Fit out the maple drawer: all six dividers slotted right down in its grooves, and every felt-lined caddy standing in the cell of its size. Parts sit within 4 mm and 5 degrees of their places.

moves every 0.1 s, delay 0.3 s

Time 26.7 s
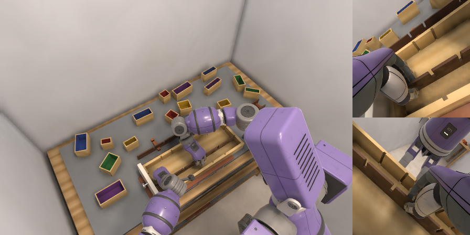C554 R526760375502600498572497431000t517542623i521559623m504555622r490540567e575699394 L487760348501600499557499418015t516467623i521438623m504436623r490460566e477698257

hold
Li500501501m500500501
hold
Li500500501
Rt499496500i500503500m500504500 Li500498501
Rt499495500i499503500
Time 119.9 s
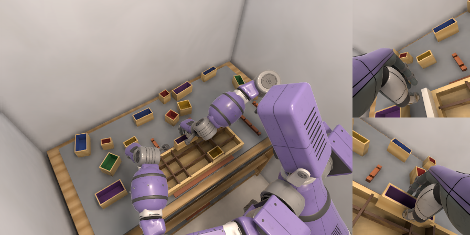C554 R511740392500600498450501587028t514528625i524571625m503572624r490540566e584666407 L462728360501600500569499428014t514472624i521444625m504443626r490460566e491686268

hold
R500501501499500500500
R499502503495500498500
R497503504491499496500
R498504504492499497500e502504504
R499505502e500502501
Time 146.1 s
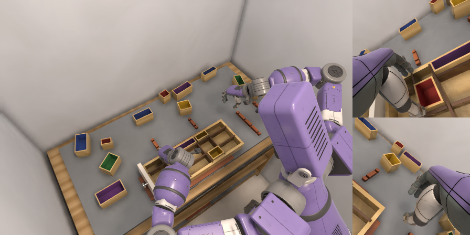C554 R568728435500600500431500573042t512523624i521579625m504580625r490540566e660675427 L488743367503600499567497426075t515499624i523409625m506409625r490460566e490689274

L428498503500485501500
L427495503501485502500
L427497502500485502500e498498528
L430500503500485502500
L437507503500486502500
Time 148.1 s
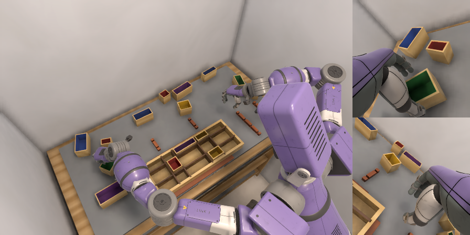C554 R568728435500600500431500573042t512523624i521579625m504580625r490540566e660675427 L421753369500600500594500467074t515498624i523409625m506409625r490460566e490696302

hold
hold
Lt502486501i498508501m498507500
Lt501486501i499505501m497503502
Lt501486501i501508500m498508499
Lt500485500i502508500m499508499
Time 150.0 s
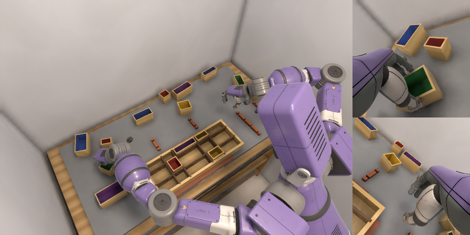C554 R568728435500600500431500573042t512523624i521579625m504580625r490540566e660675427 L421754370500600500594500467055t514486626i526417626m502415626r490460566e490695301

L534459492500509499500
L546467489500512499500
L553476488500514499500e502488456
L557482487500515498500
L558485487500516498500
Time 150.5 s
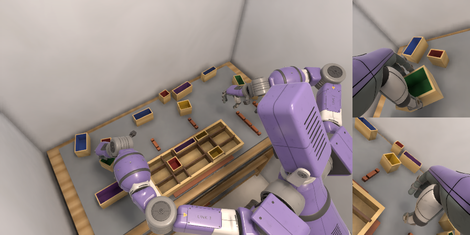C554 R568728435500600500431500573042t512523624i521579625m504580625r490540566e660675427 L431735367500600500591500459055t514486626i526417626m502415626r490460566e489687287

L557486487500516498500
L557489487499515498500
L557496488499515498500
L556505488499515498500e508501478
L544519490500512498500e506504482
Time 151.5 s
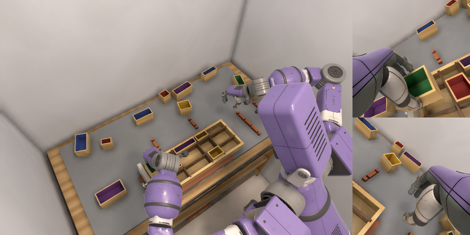C554 R568728435500600500431500573042t512523624i521579625m504580625r490540566e660675427 L482733355502600499562498422055t514486626i526417626m502415626r490460566e494688261

hold
hold
L500501500
L499503500499500499500
L499505501498500498500
L499506501498500498500
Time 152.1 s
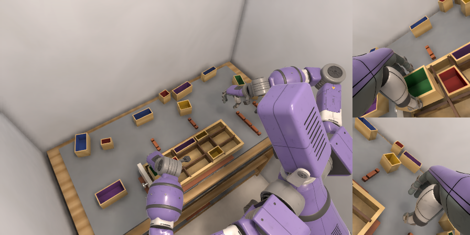C554 R568728435500600500431500573042t512523624i521579625m504580625r490540566e660675427 L483738355503600499562498421055t514486626i526417626m502415626r490460566e494689260

L500506501499500498500
L500506501499500498500
L499506501499500497500
L499506501
L500506500
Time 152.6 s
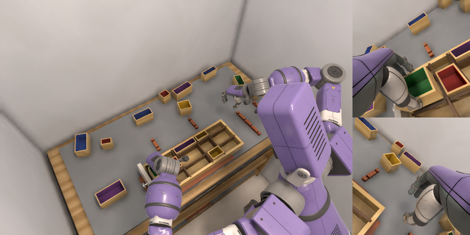C554 R568728435500600500431500573042t512523624i521579625m504580625r490540566e660675427 L483741356506600497561494421055t514486626i526417626m502415626r490460566e493689262

L500505500
L498504500
L497503501
L499504500500500501500
L501505500500500502500
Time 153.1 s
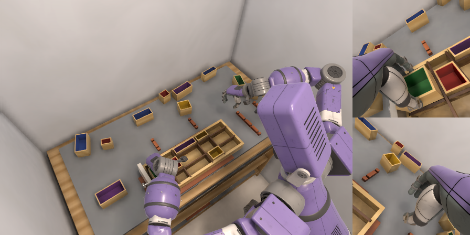C554 R568728435500600500431500573042t512523624i521579625m504580625r490540566e660675427 L482744356508600496561492421055t514486626i526417626m502415626r490460566e493690262

L502506499501500503500
L502506499501500503500
L502506499501500502500
L501506499
L501506499500500501500
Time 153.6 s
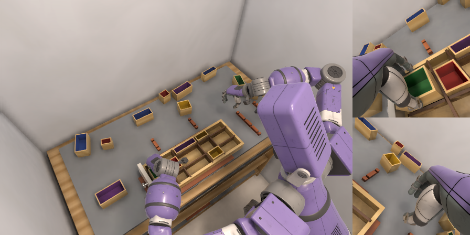C554 R568728435500600500431500573042t512523624i521579625m504580625r490540566e660675427 L482746356505600497561495421055t514486626i526417626m502415626r490460566e493691262

L501506500
L501506500
L500506500
L500506500
L500506500
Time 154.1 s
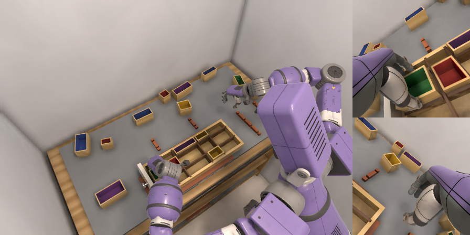C554 R568728435500600500431500573042t512523624i521579625m504580625r490540566e660675427 L483750356503600497561496421055t514486626i526417626m502415626r490460566e493692262

L500505500501500501500
L500505500
L501506500
L500505500
L500503500
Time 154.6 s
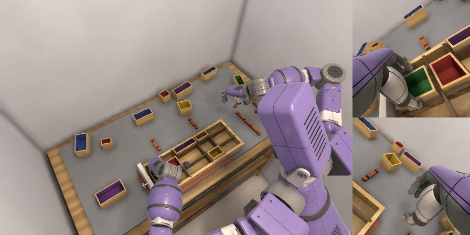C554 R568728435500600500431500573042t512523624i521579625m504580625r490540566e660675427 L483753355502600498561497421055t514486626i526417626m502415626r490460566e493693262

hold
hold
Lt498497501i500496500m500495500
Li501492500m500492501
Lt498497501
Lt498500500i501493499m500493499
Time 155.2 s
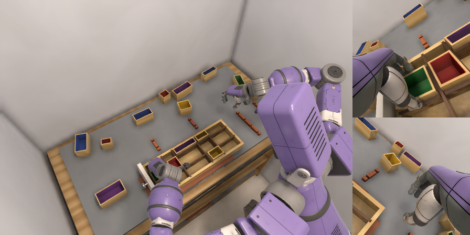C554 R568728435500600500431500573042t512523624i521579625m504580625r490540566e660675427 L483754356502600498561497421057t513486627i526416626m502414626r490460566e493694262

Lt497505500i500498500m500497499
Lt497510498
Lt498513498i499501500m500501500
Lt499513498i497500500m501501500
Lt499512498i497499500
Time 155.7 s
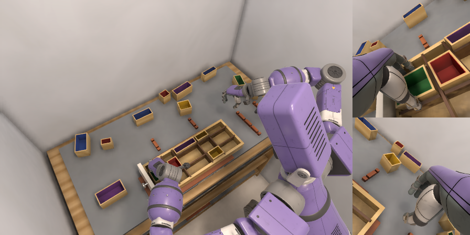C554 R568728435500600500431500573042t512523624i521579625m504580625r490540566e660675427 L483754355502600498562497421070t509491627i527407626m502405626r490460566e493694262

Lt500508498i497499500m501500500
Lt500506499i497500500m501500500
Lt500504499i498500499
L500499500
L500492500
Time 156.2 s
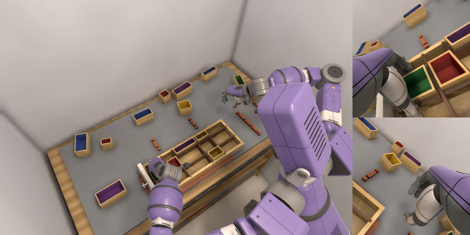C554 R568728435500600500431500573042t512523624i521579625m504580625r490540566e660675427 L483754355502600498561497421086t508507624i523407626m503406626r490460566e493694262

L500483500i499500500e500490500
L500472500e501489498
L500466500e501490497
L500470500e500490499
L500477500e500492501
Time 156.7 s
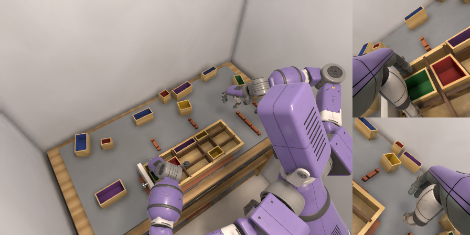C554 R568728435500600500431500573042t512523624i521579625m504580625r490540566e660675427 L483747356502600498561497421088t508510623i521407625m504406626r490460566e493691262

L500487500e501497499
hold
hold
hold
B500500501
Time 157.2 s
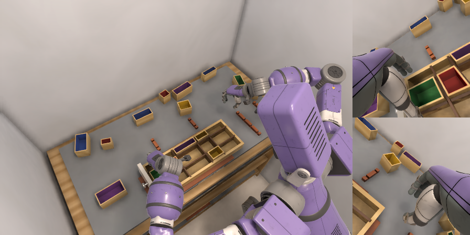C554 R568727435500600500431500573042t512523624i521579625m504580625r490540566e660674427 L483737355502600498561497421088t508509623i521407625m504406626r490460566e493688261

B501497509
B503491524
B505485543
B507480558
B508477566
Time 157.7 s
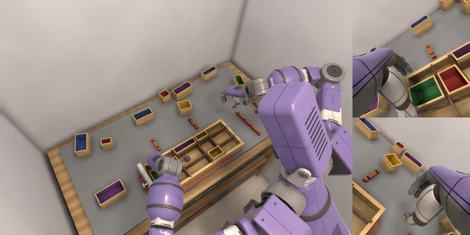C554 R565728435500600500429500571042t512523624i521579625m504580625r490540566e658674430 L482738353502600498564497423088t508509623i521407625m504406626r490460566e495688259

B509475570
B509476568
B508479560
B506484546
B503490530
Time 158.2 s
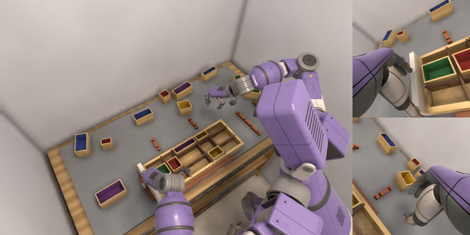C554 R543728432500600500415500553042t512523624i521579625m504580625r490540566e634674448 L480738333503600499579497439088t508510623i521407625m504406626r490460566e515688244

hold
hold
hold
hold
hold
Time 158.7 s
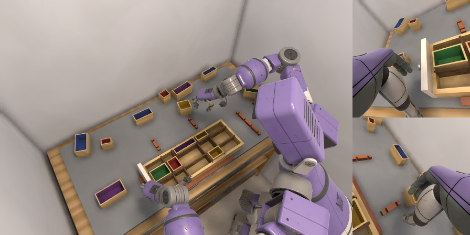C554 R534728429500600500410500545042t512523624i521579625m504580625r490540566e623674453 L481738325503600499585497447088t508509623i521407625m504406626r490460566e523688240

L492501501500503500500t507495501i503503500m502503500
L482502501500506500500t507490501i503508500m502508500
L469504501500510501500t505487501i502512500m502512500
L460505502501513501500t502488500i501512500m501512500
L451506502501516501500t501488500i500512500m500512500
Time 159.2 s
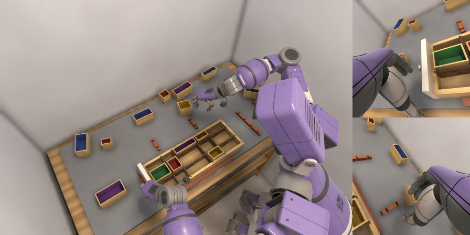C554 R534728429500600500411500545042t512523624i521579625m504580625r490540566e623674453 L477738325503600499583497444079t513504624i523411625m505409626r490460566e522688241

L444506502501518501500t500489500i500512500m500512500
L440507502500519501500t500489500i500512500m500513500
L441507502500519502500t500489500m500512500e477506542
L447509502501517502500t500490500i500506500m500506500e478508546
L456511502501515502500t500489500m500504500
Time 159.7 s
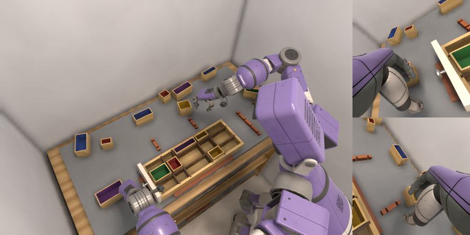C554 R534728429500600500411500545042t512523624i521579625m504580625r490540566e623674453 L452741326502600499564498423040t515485624i524431626m506430626r490460566e515691252

L471513501500510501500t500499500m500502500
L483511501500506501500t500495499i499504499m500504499r500500499
L492507499t500496500i500501500m500500499r500500499
Lt500495499i500502499m500501499
Lt501490498i500504499m500504499r500500498
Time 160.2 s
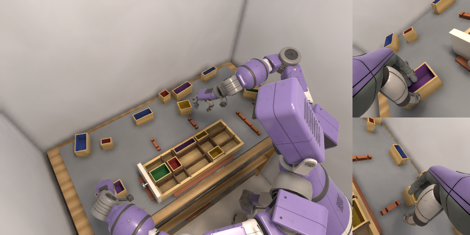C554 R533728429500600500410500545042t512523624i521579625m504580625r490540566e623674453 L433746328501600500545500411021t515474624i524438625m506438626r490460566e507695272

Lt500499500i500499500m500499500r500500501
Lt500496500i500501500m500501500r500499500
L500503501t499503501i500497501m500497501r500500501
L500507501
L500513501500501500500
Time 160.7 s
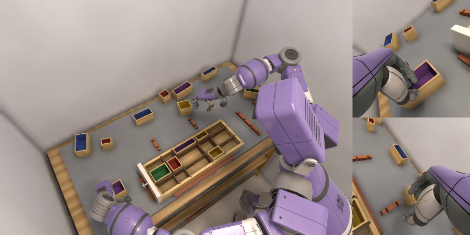C554 R534728429500600500410500545042t512523624i521579625m504580625r490540566e623674453 L432747327500600500545500410012t515467624i524440625m506439625r490460565e507696273

L499517501i500499500
L499517501
L500513500
L500508500
hold
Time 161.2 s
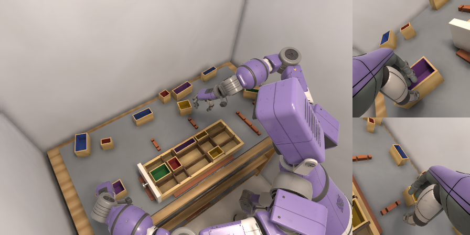C554 R534728429500600500411500545042t512523624i521579625m504580625r490540566e623674453 L432753328500600500544500410016t515469624i523438625m506438625r490460566e507699275

L500500500
hold
Lt500495500i498503500m498504500
Lt502486496i498507498m499507497
Lt502485496i499507498m499507497
Lt503486495i499507497m500507496
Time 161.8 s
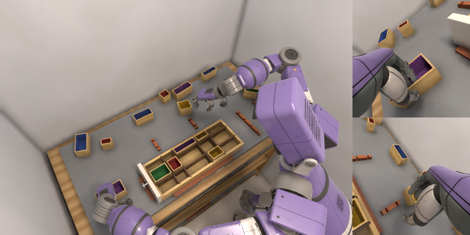C554 R534728429500600500410500545042t512523624i521579625m504580625r490540566e623674453 L432755328500600500544500410014t515468624i523438625m506438625r490460566e507700275

Lt502486494i499507497m499507496
Lt502485493
hold
Lm501507496
Lt502487494
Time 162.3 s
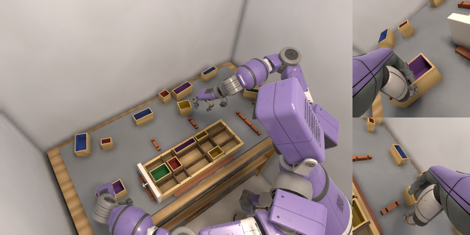C554 R534728429500600500410500545042t512523624i521579625m504580625r490540566e623674453 L432755328500600500544500410000t516457622i521442624m504445622r490460566e507700275

hold
hold
L500492500
L500483500
L502469501
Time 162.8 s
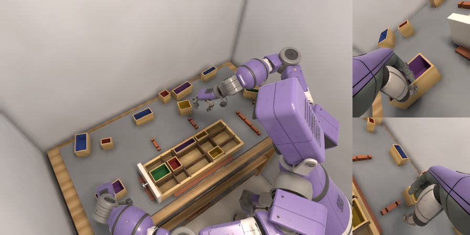C554 R534728429500600500410500545042t512523624i521579625m504580625r490540566e623674453 L432755328500600500544500410000t517457621i521442624m504445622r490460566e507700275

L506459503e500478490
L516450509500500501500
L528451515501500501500
L542462522502501501500
L553476526502501501500
